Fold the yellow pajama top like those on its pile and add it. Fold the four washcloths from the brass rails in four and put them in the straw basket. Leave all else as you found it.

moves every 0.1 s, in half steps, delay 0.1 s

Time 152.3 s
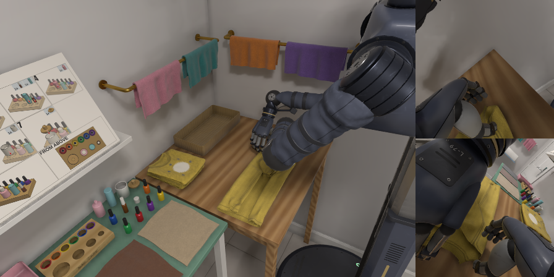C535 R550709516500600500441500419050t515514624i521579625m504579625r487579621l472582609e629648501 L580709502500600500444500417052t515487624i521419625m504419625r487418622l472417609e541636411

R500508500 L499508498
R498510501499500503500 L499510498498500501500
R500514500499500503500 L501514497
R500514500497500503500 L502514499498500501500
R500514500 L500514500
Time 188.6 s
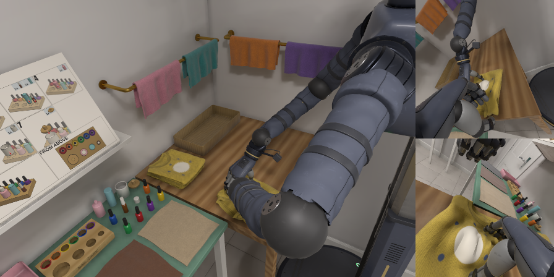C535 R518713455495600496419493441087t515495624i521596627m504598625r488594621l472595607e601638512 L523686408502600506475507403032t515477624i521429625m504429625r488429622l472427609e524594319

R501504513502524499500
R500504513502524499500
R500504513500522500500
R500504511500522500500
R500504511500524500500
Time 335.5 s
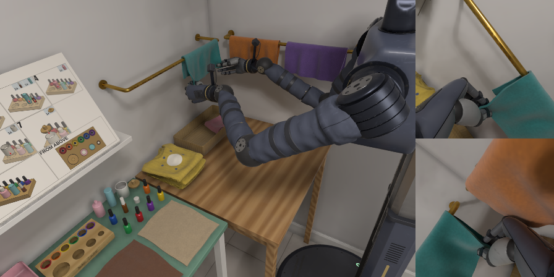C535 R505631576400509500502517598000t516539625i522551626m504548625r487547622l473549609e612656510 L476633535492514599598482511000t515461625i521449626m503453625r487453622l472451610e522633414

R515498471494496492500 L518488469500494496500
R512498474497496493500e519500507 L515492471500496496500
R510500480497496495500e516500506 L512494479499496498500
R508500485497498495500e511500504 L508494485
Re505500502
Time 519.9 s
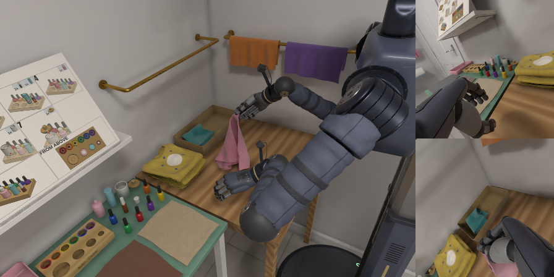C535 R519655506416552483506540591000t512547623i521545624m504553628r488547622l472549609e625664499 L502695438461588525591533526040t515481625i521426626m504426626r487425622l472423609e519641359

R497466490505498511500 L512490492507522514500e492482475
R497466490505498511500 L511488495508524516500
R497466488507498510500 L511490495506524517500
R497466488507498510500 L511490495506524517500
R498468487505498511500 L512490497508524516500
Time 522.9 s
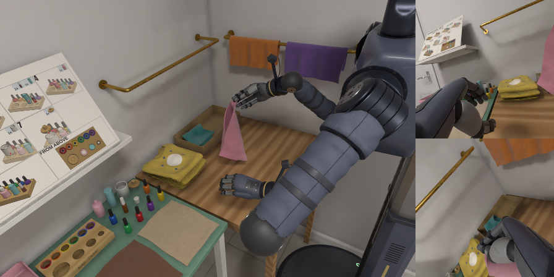C535 R517637500408536485496530595000t512547623i521545624m504553628r488547622l472549609e622664498 L507689437454571554582557495040t515481625i521426626m504426626r487425622l472423609e519634346

hold
hold
hold
hold
hold
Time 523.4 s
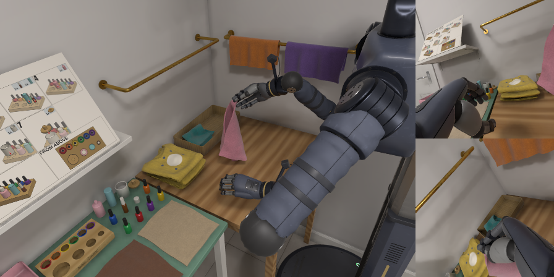C535 R517637500408536485496530595000t512547623i521545624m504553628r488547622l472549609e622664498 L507689437454571554582557495040t515481625i521426626m504426626r487425622l472423609e519634346

hold
hold
hold
hold
hold
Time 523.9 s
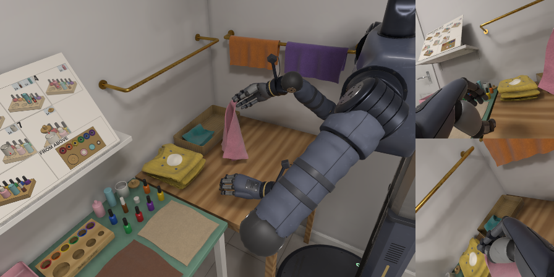C535 R517637500408536485496530595000t512547623i521545624m504553628r488547622l472549609e622664498 L507689437454571554582557495040t515481625i521426626m504426626r487425622l472423609e519634346

hold
hold
hold
hold
L493498508502504499500t500501500i500499500m500499500l500499500
L484494517504508498500e485484505
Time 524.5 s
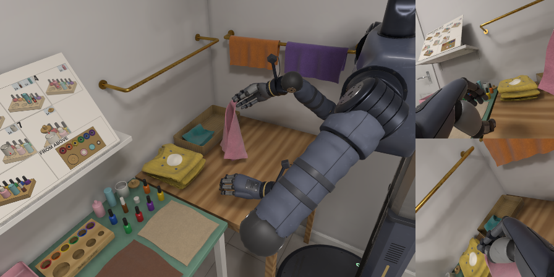C535 R517637500408536485496530595000t512547623i521545624m504553628r488547622l472549609e622664498 L507689437454571554582557495040t515481625i521426626m504426626r487425622l472423609e519634346

L473490526503512496500
L468490535505514496500
L465492543506518495500
L465492548508520494500
L470490550508520494500
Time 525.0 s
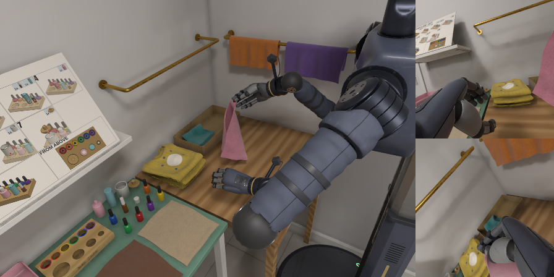C535 R517637500408536485496530595000t512547623i521545624m504553628r488547622l472549609e622664498 L502687444461570560582555489042t515482625i521425626m504425626r487425622l472422609e514629347

L477492549508520494500e481484520
L481496549508520494500e482486522
L483498548508520494500e485490520
L488498545507520492500e488494521
L495498545507520492500e490496520
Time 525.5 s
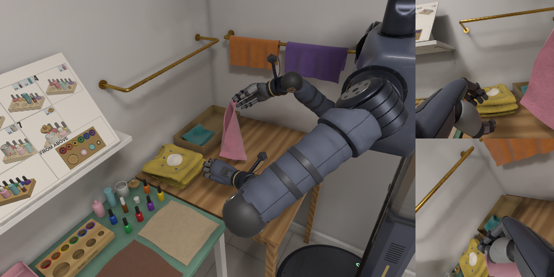C535 R517637500408536485496530595000t512547623i521545624m504553628r488547622l472549609e622664498 L495686459479566572582552476042t515482625i521425626m504425626r487425622l472422609e510626352

L499500545506522490500
L504504545505524487500
L507506543502524486500e501510515
L508508540500522487500e507518510
L511508532500518491500e509520509
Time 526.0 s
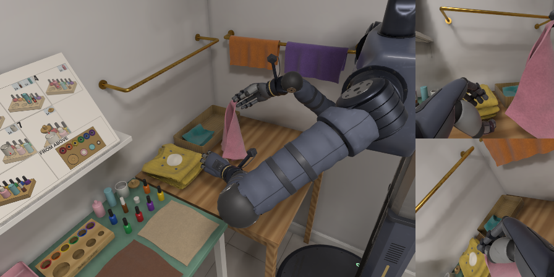C535 R517637500408536485496530595000t512547623i521545624m504553628r488547622l472549609e622664498 L496686471502564577581545462042t515482625i521425626m504425626r487425622l472422609e508626357

L509504523501512493500e509516509
L505502511
hold
hold
hold
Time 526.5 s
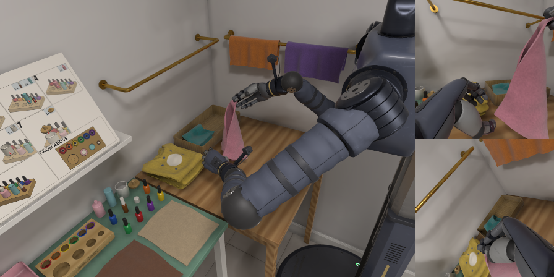C535 R517637500408536485496530595000t512547623i521545624m504553628r488547622l472549609e623664498 L498688476513563577579540454042t515482625i521425626m504425626r487425622l472422609e510629359

hold
hold
hold
hold
hold
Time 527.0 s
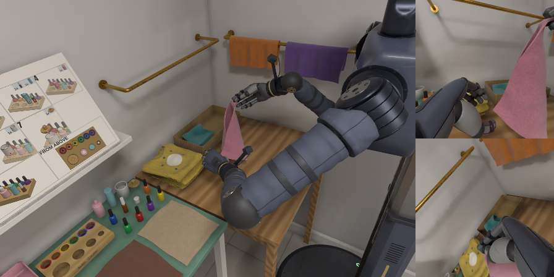C535 R517637500408536485496530595000t512547623i521545624m504553628r488547622l472549609e623664498 L498688476512563577579540454042t515482625i521425626m504425626r487425622l472422609e510629359

hold
hold
hold
hold
hold
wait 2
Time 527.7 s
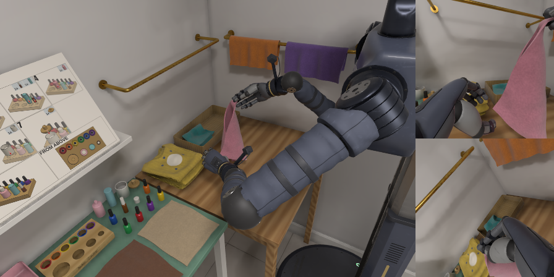C535 R517637500408536485496530595000t512547623i521545624m504553628r488547622l472549609e623664498 L498688476512563577579540454042t515482625i521425626m504425626r487425622l472422609e510629359

hold
hold
hold
hold
hold
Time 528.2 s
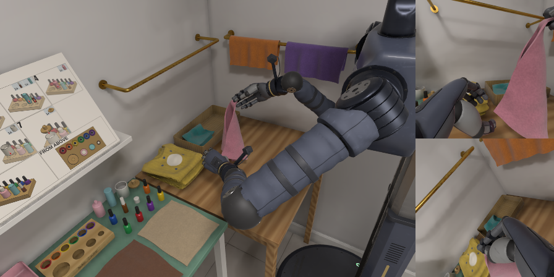C535 R517637500408536485496530595000t512547623i521545624m504553628r488547622l472549609e623664498 L498688476512563577579540454042t515482625i521425626m504425626r487425622l472422609e510629359

hold
hold
hold
hold
hold
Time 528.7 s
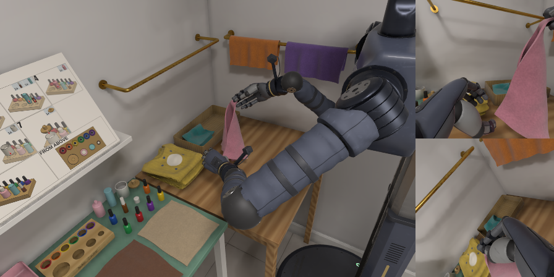C535 R517637500408536485496530595000t512547623i521545624m504553628r488547622l472549609e623664498 L498688476512563577579540454042t515482625i521425626m504425626r487425622l472422609e510629359

hold
hold
hold
hold
hold
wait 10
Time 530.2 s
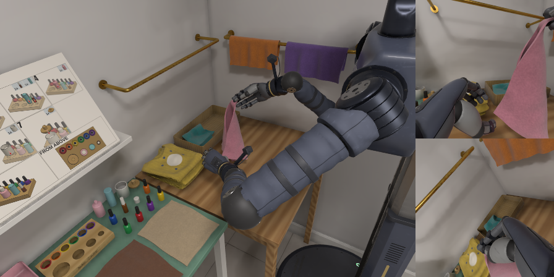C535 R517637500408536485496530595000t512547623i521545624m504553628r488547622l472549609e623664498 L498688476512563577579540454042t515482625i521425626m504425626r487425622l472422609e510629359

hold
hold
hold
hold
hold
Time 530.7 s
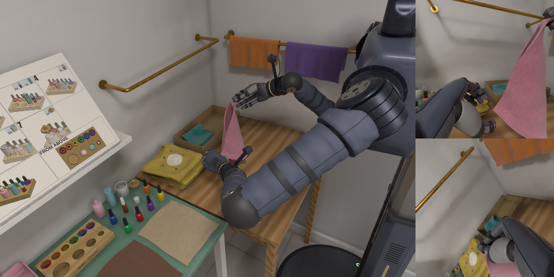C535 R517637500408536485496530595000t512547623i521545624m504553628r488547622l472549609e623664498 L498688476512563577579540454042t515482625i521425626m504425626r487425622l472422609e510629359

hold
hold
hold
hold
hold
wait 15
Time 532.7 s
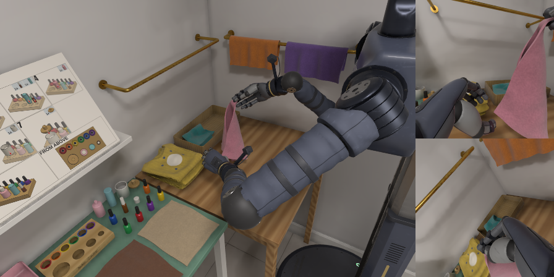C535 R517637500408536485496530595000t512547623i521545624m504553628r488547622l472549609e623664498 L498688476512563577579540454042t515482625i521425626m504425626r487425622l472422609e510629359

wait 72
L504500503
L507500505e506510499
L512500507e509514500
L513500509e510514502
L517500512e509514505
L518502514e510516506
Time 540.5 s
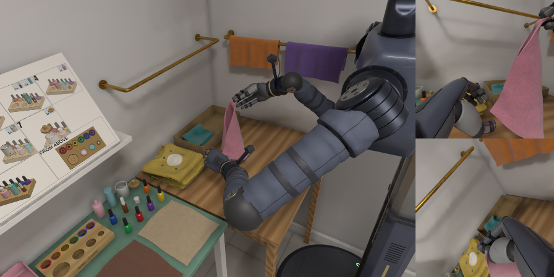C535 R517637500408536485496530595000t512547623i521545624m504553628r488547622l472549609e622664498 L500688478512563577579540454042t515482625i521425626m504425626r487425622l472422609e511631359

L519502513e510516506
L519500513e510514506
L518498514e510514506
L517500512e509514505
L513502509e510514502
